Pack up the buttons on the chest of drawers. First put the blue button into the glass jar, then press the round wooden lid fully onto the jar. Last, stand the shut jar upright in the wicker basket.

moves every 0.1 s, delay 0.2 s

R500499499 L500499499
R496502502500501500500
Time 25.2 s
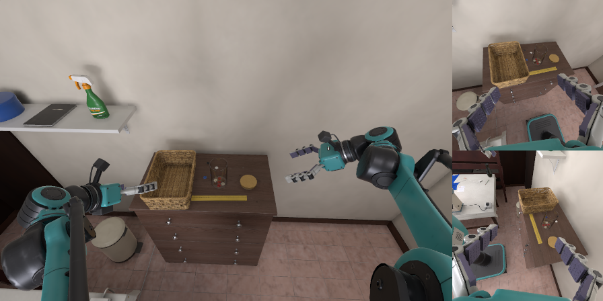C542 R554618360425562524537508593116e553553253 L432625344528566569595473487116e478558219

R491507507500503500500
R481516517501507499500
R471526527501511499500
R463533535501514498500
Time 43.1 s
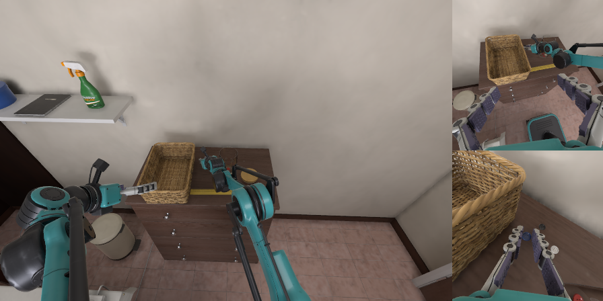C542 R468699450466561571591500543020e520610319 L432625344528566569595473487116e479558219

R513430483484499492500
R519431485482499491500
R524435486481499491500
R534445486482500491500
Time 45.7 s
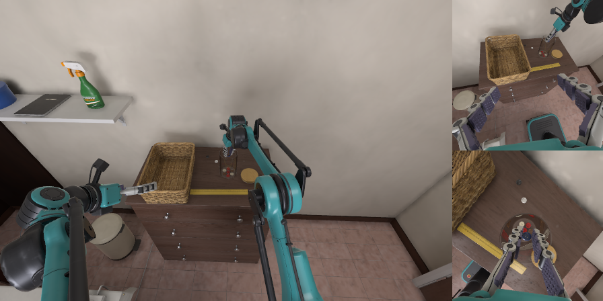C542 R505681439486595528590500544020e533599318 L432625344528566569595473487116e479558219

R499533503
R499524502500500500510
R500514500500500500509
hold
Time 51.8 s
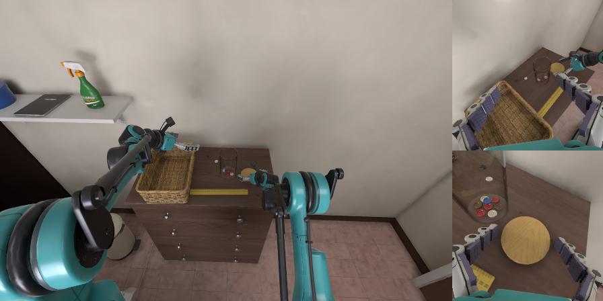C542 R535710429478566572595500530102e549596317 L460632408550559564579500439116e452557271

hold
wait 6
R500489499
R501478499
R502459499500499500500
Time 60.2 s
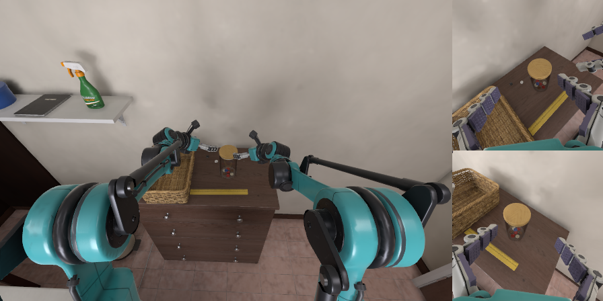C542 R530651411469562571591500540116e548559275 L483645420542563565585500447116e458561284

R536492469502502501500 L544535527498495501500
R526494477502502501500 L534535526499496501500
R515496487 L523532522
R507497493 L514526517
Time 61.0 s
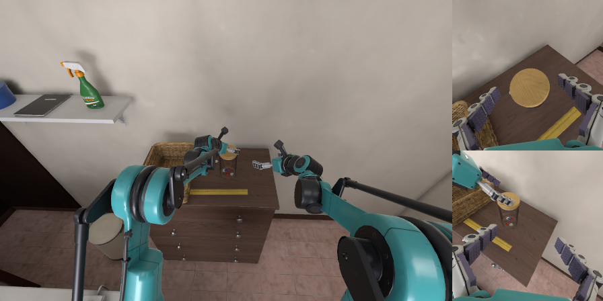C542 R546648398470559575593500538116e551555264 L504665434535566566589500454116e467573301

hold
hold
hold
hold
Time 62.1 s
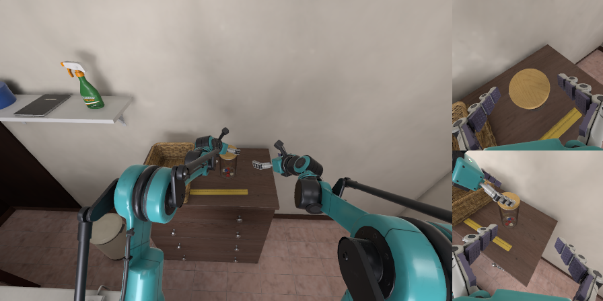C542 R546649398470559575593500538116e551555265 L504665434535566567589500454116e467574301

R499498499
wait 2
L500506501
L501515503
L502525505
L502530505
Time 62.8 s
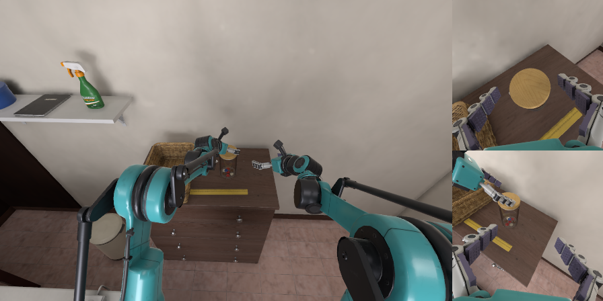C542 R546648398470559575593500538116e551555265 L504666435535566567589500454116e467575302

L502533505
L502534503
L501531502
L501526502
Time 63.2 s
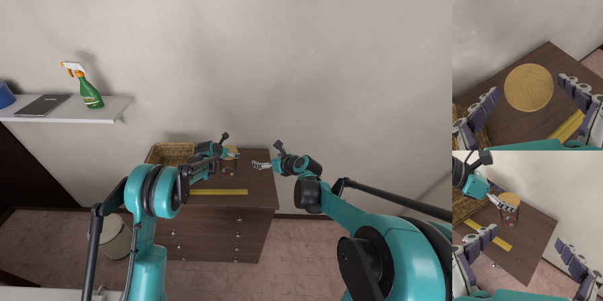C542 R546649398470559575593500538116e551555265 L504676437535566567589500454116e468580308

L500516501
L500508500
hold
L500499498500500500468
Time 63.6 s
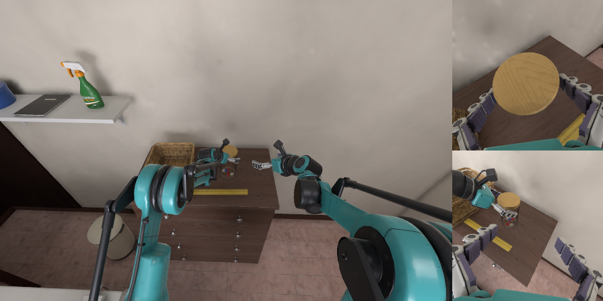C542 R546649398470559575593500538116e551555265 L505684437535566567589500454116e469584311

hold
hold
hold
hold
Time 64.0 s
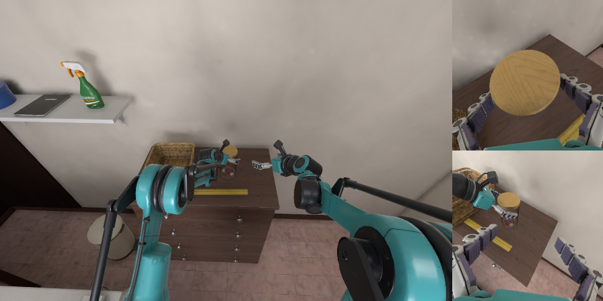C542 R546648398470559575593500538116e551555265 L505684437535566567589500454114e469584311

L499498500500500500500
hold
hold
hold
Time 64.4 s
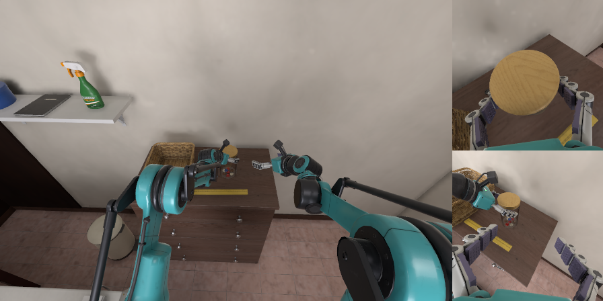C542 R546648398470559575593500538116e551555265 L505684437535566566589500454097e469584311

hold
L498489499
L496479498
L487463497500499500500
L476452494500497500500
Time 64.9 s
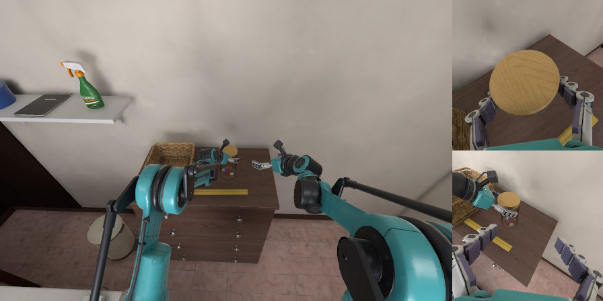C542 R546649398470559575593500538116e551555264 L504683437535566566589500454097e469583310

L463445491501496500500
L454444490501495500500
L448445490501494499500
L446447491500494499500
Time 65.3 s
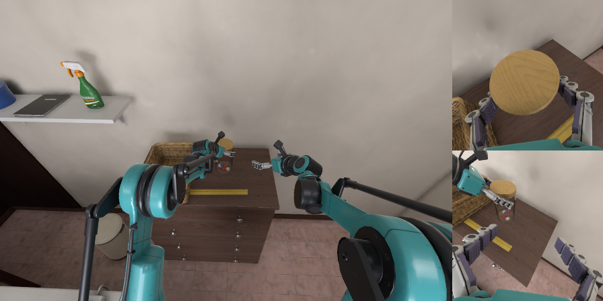C542 R546648398470559575593500538116e551555265 L495668436532567567590500457097e464575302

L444450490501493500500
L442452489501492500500
L439458488501491500500
L435465488501489500500
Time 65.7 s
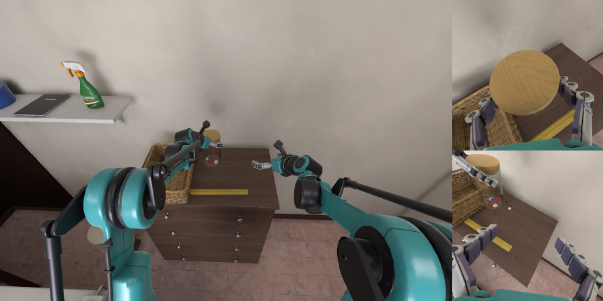C542 R546649398470559575593500538116e551555265 L478652433528566569593500463097e459567293

L431475488500487500500
L428484488500486500500
L427491487500485500500
L427496487501485500500
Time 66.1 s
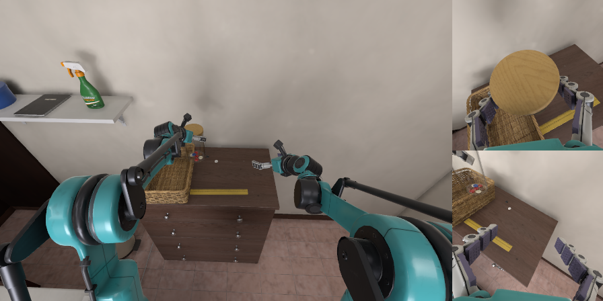C542 R546648398470559575593500538116e551555265 L457644430519566572597499475097e454563286

L431503487501486501500
L438510488500489500500
L451514491500493501500
L465515493
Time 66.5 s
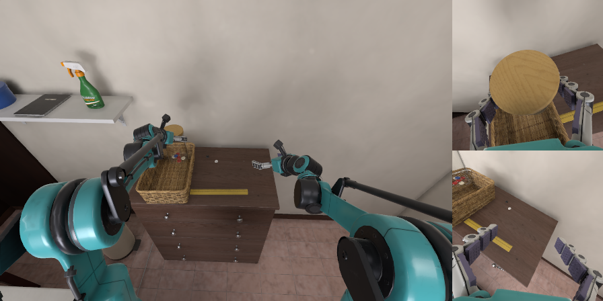C542 R546648398470559575593500538116e551555265 L435645426508566575599500490097e450562283

L480510495
hold
hold
hold
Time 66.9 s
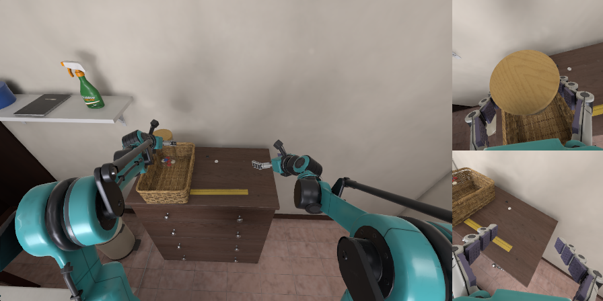C542 R546648398470559575593500538116e552555265 L426649425505566575600500493097e448563285

hold
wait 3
L502497498
hold
hold
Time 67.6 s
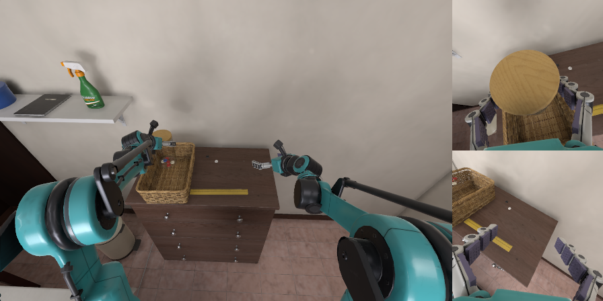C542 R546648398470559575593500538116e551555265 L426649425505566575600500493097e447563285

hold
hold
L501504499
L501513499
L501528499
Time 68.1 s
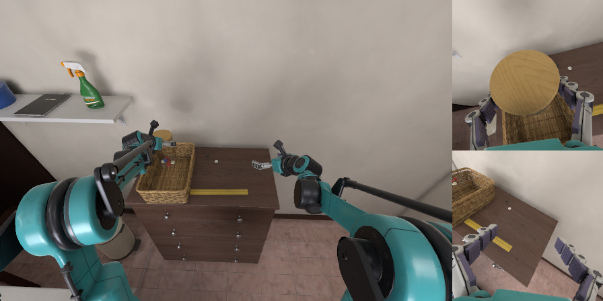C542 R546648398470559575593500538116e551555265 L426650425505566575600500493097e447563285

L501540498
L501549498
L501553498
L501552498
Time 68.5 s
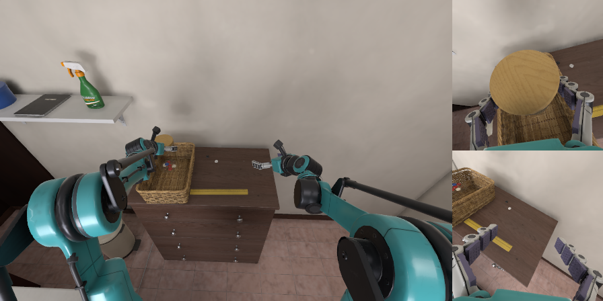C542 R546648398470559575593500538116e551555265 L427661425505566575600500493097e446567291

L501547498
L501536498
L501525498
L501515498
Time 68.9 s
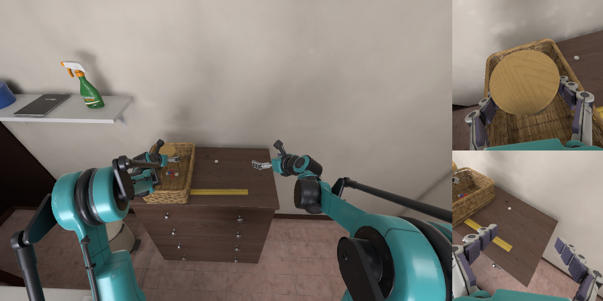C542 R546648398470559575593500538116e551555265 L427677425505566575600500493097e444573299

L501510497
L501505498
hold
hold
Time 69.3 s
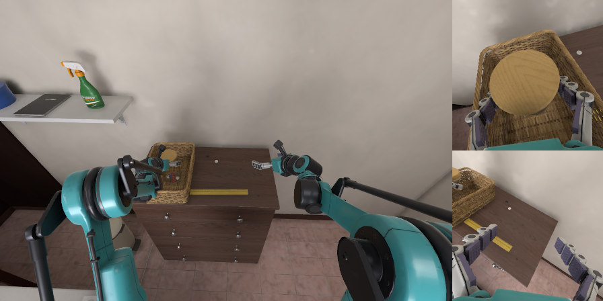C542 R546648398470559575593500538116e551555265 L427682425505566575600500493097e443576302

hold
L500497499500500500500
hold
hold
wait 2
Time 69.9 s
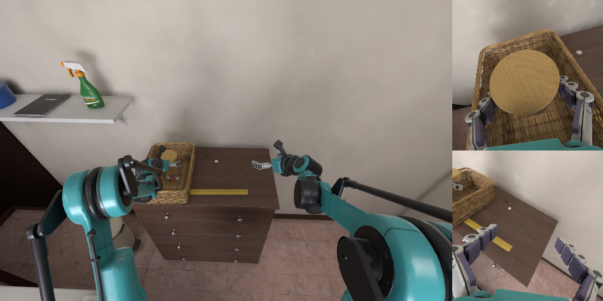C542 R546649398470559575593500538116e551555265 L427682425505566575600500493097e443576302

hold
hold
L501497498
L501497498500500500519
L501498498
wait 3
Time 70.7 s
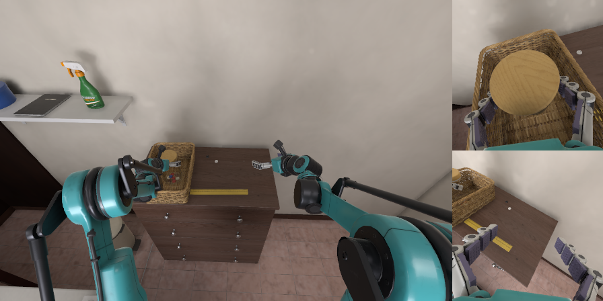C542 R546648398470559575593500538116e551555265 L427682425505566575600500493112e443576302

L500495497
L500490493
L500480486
L499469479
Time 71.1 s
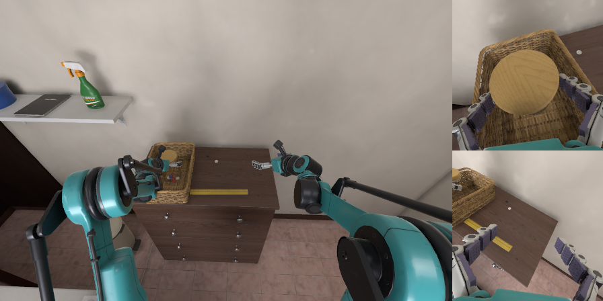C542 R546649398470559575593500538116e551555265 L427682425505566575600500493116e443575301

L499460473
L498455468
L498454463
L497455459
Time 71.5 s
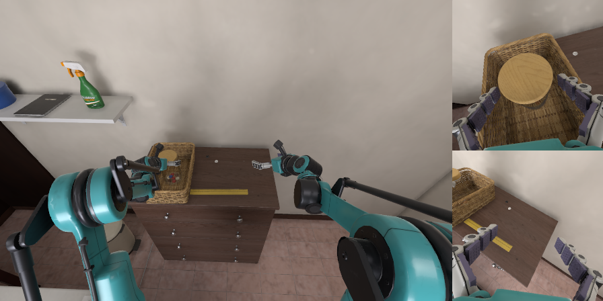C542 R546648398470559575593500538116e551555265 L427673419505566575600500493116e445567292

L497456454
L497457450
L497459450
L498461451
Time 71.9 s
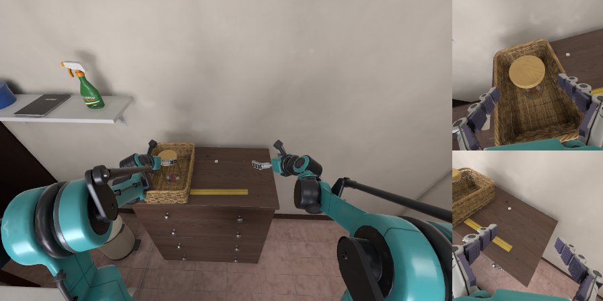C542 R546649398470559575593500538116e551556265 L426659406505566575600500493116e448558275

L498467459
L498474468
L499483479
hold
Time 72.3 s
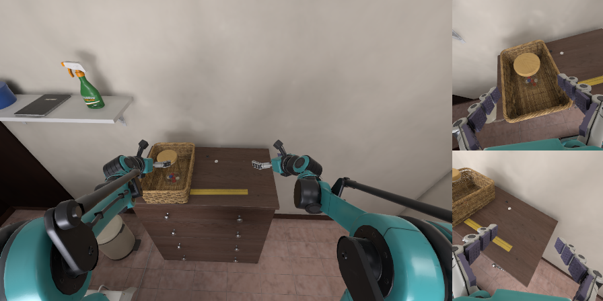C542 R546648398470559575593500538116e551556266 L425648392505566575600500493116e453553259

hold
hold
hold
hold
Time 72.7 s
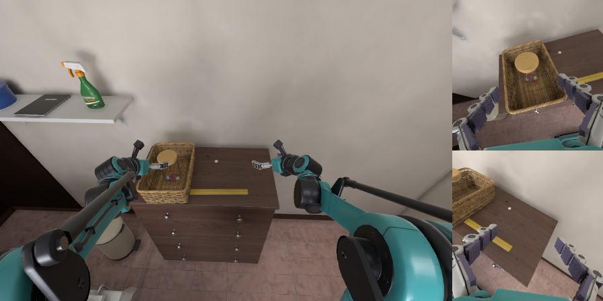C542 R546649398470559575593500538116e551556266 L424645388506566575600500493116e454553256

hold
hold
hold
hold
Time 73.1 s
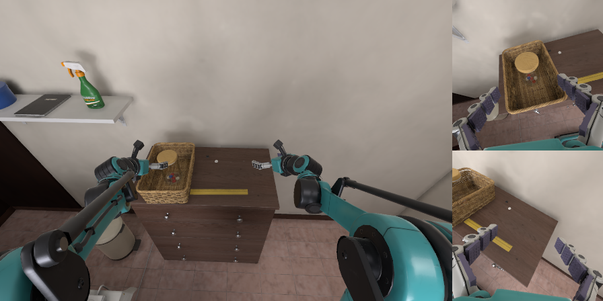C542 R546648398470559575593500538116e551556266 L424645388505566575600500493116e454553256

hold
hold
hold
hold
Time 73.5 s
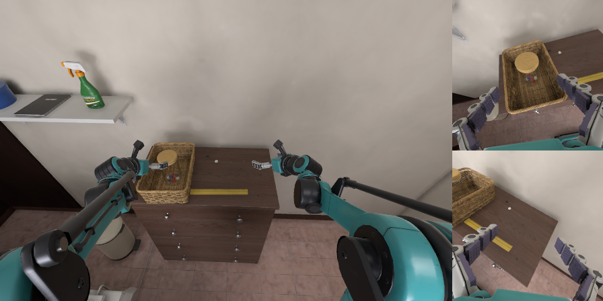C542 R546648398470559575593500538116e551556265 L424645388505566575600500493116e454553256

done
